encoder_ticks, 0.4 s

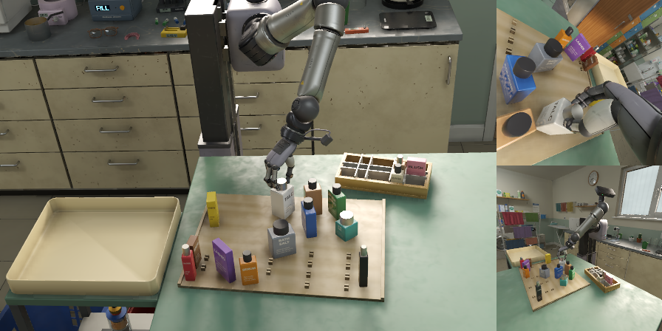R joints 132 16 -65 122 2 -15 80, 140 -530 107, 0 0 -100, -75 -66 0, 23, tips 13 21 105, 20 57 105, 5 57 105, -8 35 51. Torso joints 816. Base. Camera 268 -1876 1102, -13 81 -57, 99 10 -8
3546,2231,1307,3434,2066,1879,2958,23,13,21,105,20,57,105,5,57,105,-8,35,51,816,0,0,2048

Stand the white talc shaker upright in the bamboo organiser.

3594,2193,1268,3442,2053,1835,2932,8,13,26,103,19,56,105,5,53,104,-8,35,51,816,0,0,2048
